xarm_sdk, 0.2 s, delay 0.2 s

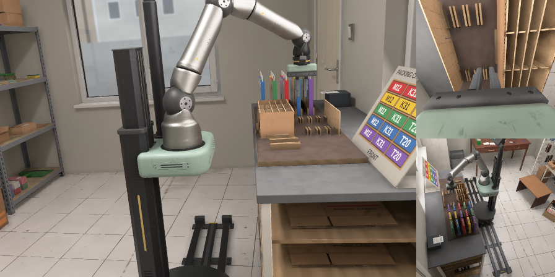R 503 242 1014, -1 0 -100, -100 0 1, 16. Base. Camera 298 -1296 1251, -12 96 -25, 99 11 -7
arm.set_servo_cartesian([502.9, 241.9, 1014.0, 179.4, -0.1, -89.7])
arm.set_gripper_position(122)
base.move(0.0, 0.0, 0.0)

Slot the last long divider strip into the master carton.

arm.set_servo_cartesian([592.9, 261.0, 997.8, 179.8, 0.0, -89.7])
